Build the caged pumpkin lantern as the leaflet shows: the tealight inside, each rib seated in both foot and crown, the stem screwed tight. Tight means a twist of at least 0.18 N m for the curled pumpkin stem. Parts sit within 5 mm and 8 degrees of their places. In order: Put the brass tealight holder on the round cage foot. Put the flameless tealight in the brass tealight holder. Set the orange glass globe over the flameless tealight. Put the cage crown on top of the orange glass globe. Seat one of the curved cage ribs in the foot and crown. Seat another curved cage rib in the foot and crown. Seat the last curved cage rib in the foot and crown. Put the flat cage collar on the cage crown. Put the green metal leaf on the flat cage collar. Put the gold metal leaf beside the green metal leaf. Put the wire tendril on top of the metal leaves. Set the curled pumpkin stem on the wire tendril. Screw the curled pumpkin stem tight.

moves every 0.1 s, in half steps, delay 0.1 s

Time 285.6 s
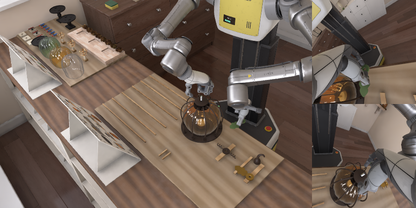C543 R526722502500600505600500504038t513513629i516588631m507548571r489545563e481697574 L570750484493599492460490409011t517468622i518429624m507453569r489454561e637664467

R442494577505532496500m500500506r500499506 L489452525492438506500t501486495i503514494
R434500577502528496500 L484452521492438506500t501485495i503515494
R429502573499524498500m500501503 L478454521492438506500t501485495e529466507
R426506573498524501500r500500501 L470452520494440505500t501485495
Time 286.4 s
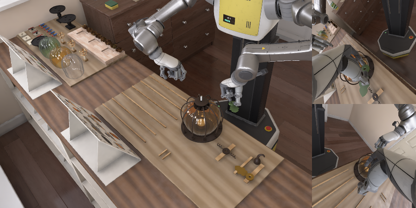C543 R498724533502600503593499462039t513513629i516589630m507547580r489544571e461706615 L558729491503597476548477415012t517468622i518429624m507452568r489453561e650650469

R473522536501514502500 L431458511502444506500t501486495
R486516520501508502500 L430462510505444506500t501486495
R495508507 L431466511508442506500t501486495
L437474512512442508500t501486495e463502497
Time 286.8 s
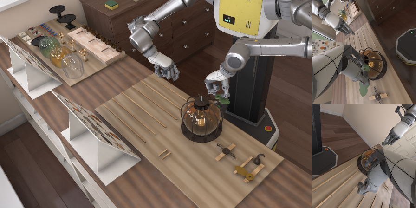C543 R492728540502600503589500454039t513513629i516589630m507547580r489544571e459708628 L544720493510598482580481443012t517468622i518429624m507452567r489453561e642648468

L442480515514444514500t501486495
L452486517514444517500t501486495
L460496518514448517500t501486495
L470508515510458515500t501486495
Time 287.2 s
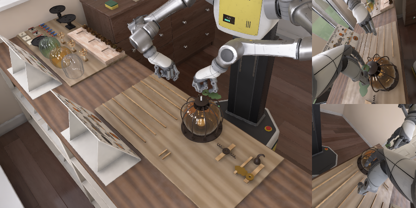C543 R492728540501600503589500454039t513513629i516589630m507547580r489544571e459708628 L532717497507600496598493480012t517468622i518429624m507452567r489453561e637650468

L482520510505472512500t501486495
R501498502 L492520506501486507500t501486495
L498508504501494504500t501486495
Lt500490497i501511496
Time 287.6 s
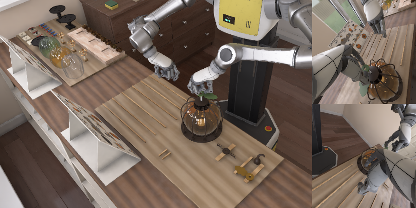C543 R492728540501600503589500454039t513513629i516589630m507547580r489544571e459708628 L528720499500600500600500498012t517468622i518429624m507452567r489453561e636658467

Lt500493498i500507497r500500499
L501500502t500493498
Lt500493498
Lt500493498
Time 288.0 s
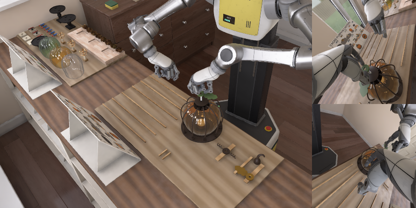C543 R492728540501600503589500454039t513513629i516589630m507547580r489544571e459708628 L527720499500600501600501498012t517468622i518429624m507452567r489453560e636659467

R503498500 L504500502
hold
hold
hold
L503502503497502503500t500493498
